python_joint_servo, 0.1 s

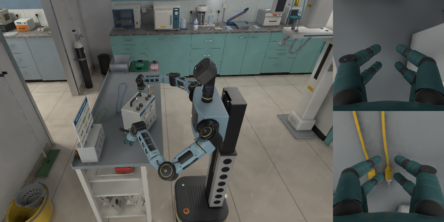R joints 67 66 -72 54 -96 83 4, 487 -575 885, 0 0 -100, -96 30 0, 21, tips 18 -19 131, 19 18 131, -19 18 131, -19 -17 131. L joints 55 26 -57 102 -129 74 -35, 542 -8 968, 41 -42 -81, -19 -91 38, 25, tips 19 21 131, 19 -21 131, -19 -21 131, -19 20 132. Torso joints 705. Base. Camera 324 981 1928, -3 -80 -60, -100 4 -1
right.servo_j([1.177, 1.155, -1.255, 0.939, -1.673, 1.441, 0.067])
right.gripper.move(0.021)
right.move_thumb(0.018, -0.019, 0.131)
right.move_index(0.019, 0.018, 0.131)
right.move_middle(-0.019, 0.018, 0.131)
right.move_ring(-0.019, -0.017, 0.131)
left.servo_j([0.962, 0.445, -1.003, 1.776, -2.250, 1.300, -0.602])
left.gripper.move(0.025)
left.move_thumb(0.019, 0.021, 0.131)
left.move_index(0.019, -0.021, 0.131)
left.move_middle(-0.019, -0.021, 0.131)
left.move_ring(-0.019, 0.020, 0.132)
torso.move(0.705)
base.move(0.000, 0.000, 0.000)

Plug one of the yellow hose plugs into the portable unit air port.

right.servo_j([1.145, 1.134, -1.260, 0.906, -1.666, 1.400, 0.059])
right.gripper.move(0.023)
right.move_index(0.019, 0.019, 0.131)
right.move_middle(-0.019, 0.019, 0.131)
right.move_ring(-0.019, -0.019, 0.131)
